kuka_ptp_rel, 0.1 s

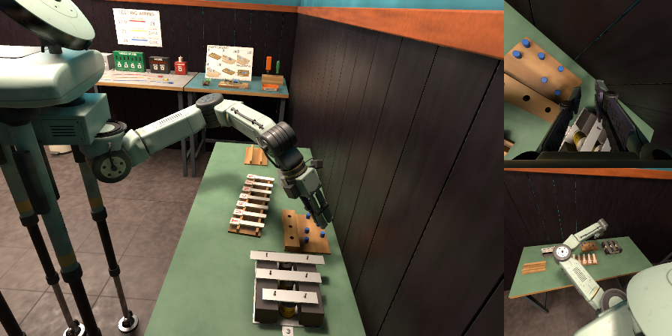R joints -28 108 83 98 -83 -72 76, 813 -251 119, 51 -22 -83, 37 -82 44, 23. Torso joints 618. Base. Camera 511 -833 607, 16 86 -49, 99 -15 6

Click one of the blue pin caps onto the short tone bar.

PTP_REL {A1 -0.31, A2 0.31, A3 0.45, A4 -0.49, A5 -0.71, A6 0.59, A7 5.06}
